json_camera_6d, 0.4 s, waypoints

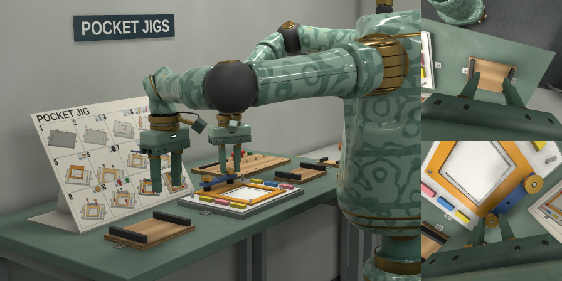R 53 77 1785, 2 98 19, -95 8 -31, 29. L -96 93 1399, 2 98 19, -63 16 -76, 50. Base. Camera 479, -2 -98 -19
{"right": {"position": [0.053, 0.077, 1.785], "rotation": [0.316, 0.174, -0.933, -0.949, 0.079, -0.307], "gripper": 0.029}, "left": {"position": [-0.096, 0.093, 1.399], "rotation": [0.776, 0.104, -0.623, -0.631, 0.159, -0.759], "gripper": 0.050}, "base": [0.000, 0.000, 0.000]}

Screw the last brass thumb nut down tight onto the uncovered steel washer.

{"right": {"position": [0.053, 0.076, 1.786], "rotation": [0.000, 0.188, -0.982, -1.000, 0.019, 0.004], "gripper": 0.000}, "left": {"position": [-0.095, 0.093, 1.399], "rotation": [0.775, 0.104, -0.623, -0.631, 0.159, -0.759], "gripper": 0.050}, "base": [0.000, 0.000, 0.000]}
